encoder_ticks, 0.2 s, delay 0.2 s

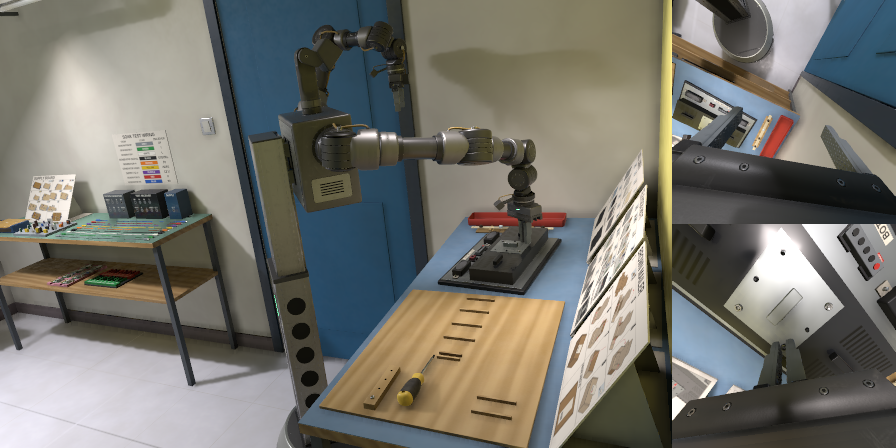R joints 83 11 -106 48 -73 6 118, 646 -200 75, 0 0 -100, -19 98 0, 8. L joints 156 32 -129 110 -77 51 128, 430 290 509, 0 0 -100, 44 90 0, 110. Torso joints 814. Base. Camera -219 -1737 738, 16 94 -30, 97 -21 -15
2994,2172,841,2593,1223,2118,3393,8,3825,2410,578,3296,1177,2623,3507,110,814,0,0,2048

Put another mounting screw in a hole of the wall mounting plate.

2978,2168,887,2567,1197,2086,3747,18,3825,2410,577,3295,1177,2623,3507,110,814,0,0,2048
